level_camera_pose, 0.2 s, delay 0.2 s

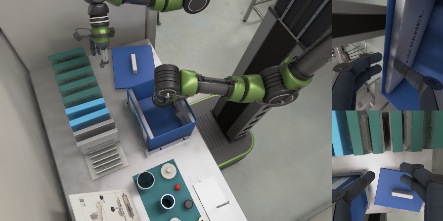R -175 775 595, -16 98 -7, -43 0 90, 42, tips 0 -30 146, 12 29 147, -12 29 147. L 124 820 473, 52 74 43, -68 66 -32, 19, tips 0 19 145, 12 -18 147, -12 -17 146. Base. Camera 1823, 8 89 45, 100 -9 0
R456694399484598493457500590042t500500500i500500500m500500500 L531705368552574543432566468019t500500500i500500500m500500500 B500500500

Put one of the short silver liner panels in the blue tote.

R457695391484598493457500590031t500507500i500495500m500495500 L532697367551574543432566468019m500501500
